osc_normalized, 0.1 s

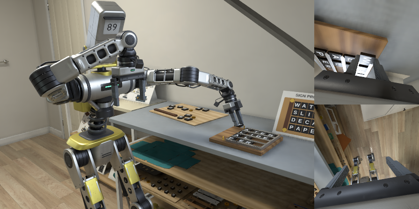R 386 -120 307, 0 0 -100, 0 -100 0, 110. L 457 555 60, 41 0 -91, 1 100 0, 41. Base. Camera 1125 -717 519, -69 68 -24, 71 70 -4

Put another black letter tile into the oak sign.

[0.000, 0.000, 0.000, 0.000, 0.000, 0.000, -1.00, -0.007, -0.003, -0.043, 0.000, 0.000, 0.000, 0.44, 0.000, 0.000, 0.000]
